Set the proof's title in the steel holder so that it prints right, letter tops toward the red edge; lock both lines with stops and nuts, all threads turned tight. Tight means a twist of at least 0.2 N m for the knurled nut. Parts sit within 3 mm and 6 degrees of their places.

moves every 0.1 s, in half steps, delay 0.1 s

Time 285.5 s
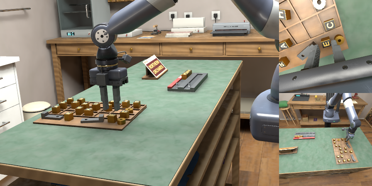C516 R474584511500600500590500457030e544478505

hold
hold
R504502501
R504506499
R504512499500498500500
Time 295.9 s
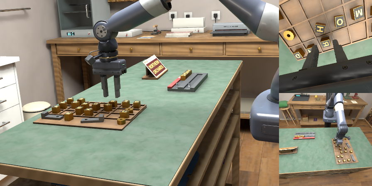C516 R471583548500600500408500539036e542486524

hold
hold
R503498503
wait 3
R502504499
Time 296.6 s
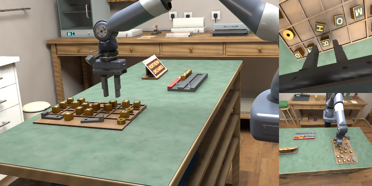C516 R471583548500600500408500539036e542486524

R502510499
R501516497
R501520497
R502522499
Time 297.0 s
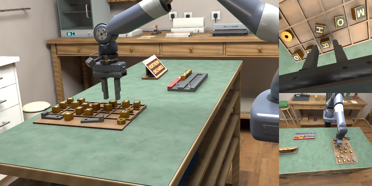C516 R471586548500600500408500539036e541487524

R503518501
R503512501
R502504499
R502500499
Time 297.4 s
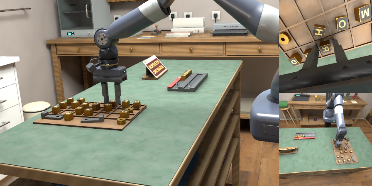C516 R471590548500600500408500539036e540489524

R502498499500500500464
R503498501
hold
hold
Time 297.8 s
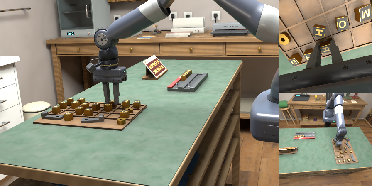C516 R471590548500600500408500539024e540489524

hold
hold
R502484499
R503466501
R503448503
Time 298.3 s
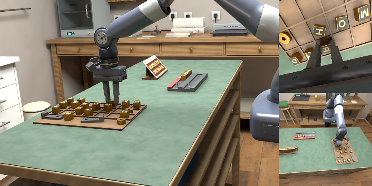C516 R471588548500600500408500539023e540488524

R512442511
R532458531
R555482555
R573494576
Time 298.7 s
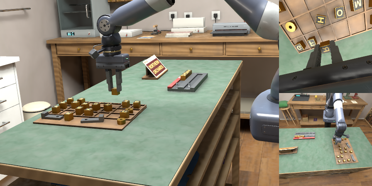C516 R475579553500600500408500539023e545483525

R586496591500498500500
R592498595
R593498597
R593498597500498500500
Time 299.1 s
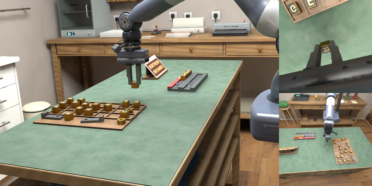C516 R494579572500600500408500539023e554477534

R595498596
R594498595
R592498595502498499500
R592498595
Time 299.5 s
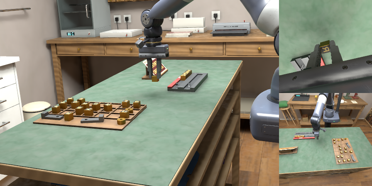C516 R514579593500600500407500538023e564474544

R592498595
R585500587
R578500579500498500500
R563504565
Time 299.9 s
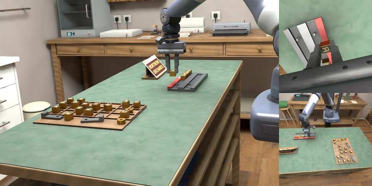C516 R533579613500600500407500537023e573476554

R546508548
R526506525
R514504510
hold
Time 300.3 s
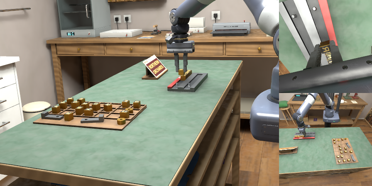C516 R541580622500600500407500536023e578479560

hold
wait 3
R499498496
hold
hold
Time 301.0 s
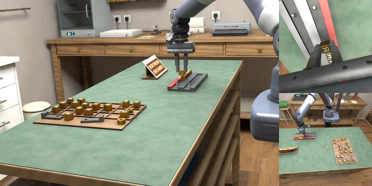C516 R541581622500600500407500536023e578479560

hold
R502504499
R504510499502498499500
R504516499
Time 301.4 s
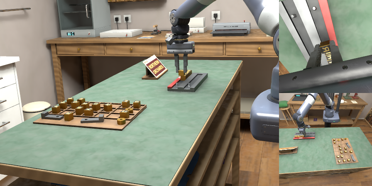C516 R541581622500600500407500536023e578479560

R502518499
R502518499
R503516501
R503514501
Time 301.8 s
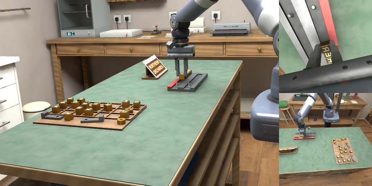C516 R541586623500600501406500535023e577481561

R503510501
R503506501
R503504501
hold
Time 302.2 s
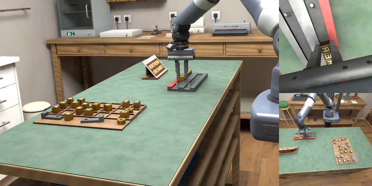C516 R542588623500600501406500535023e577482562

hold
R502500499500500500510
hold
R499500498
